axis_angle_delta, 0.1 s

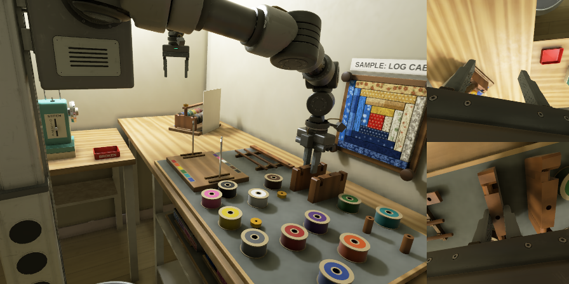R 647 -279 883, 0 0 -100, -7 -100 0, 19. L 450 320 1125, 0 0 -100, -92 39 0, 76. Base. Camera -32 -771 1206, 51 80 -31, 85 -52 4

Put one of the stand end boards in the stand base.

right position: -0.3 0.5 1.5; rotation: -0.33 -0.94 -0.07 0.1; gripper: 0.0
left position: 0.0 0.0 0.0
base: 0.0 0.0 0.0
